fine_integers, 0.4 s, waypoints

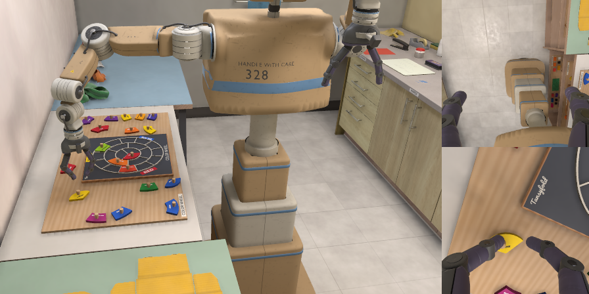R 73 -658 76, 0 0 -100, -39 92 0, 28, tips 0 -23 146, 0 22 147. L 395 108 508, 0 0 -100, 0 -100 0, 126, tips 0 75 146, 0 -74 147. Base. Camera 1381 -420 897, -86 16 -49, 17 98 3
7320,-65830,7646,6172,-30797,-24,2797,0,-2264,14578,0,2194,14664,39519,10846,50820,31398,-1,-28,12610,0,7455,14602,0,-7405,14655,0,0,0

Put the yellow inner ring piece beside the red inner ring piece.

10981,-66527,5761,4632,-31038,-6,2806,0,-2192,14588,0,2162,14658,39475,10894,50829,31388,3,-14,12610,0,7455,14602,0,-7405,14655,28,-5,5
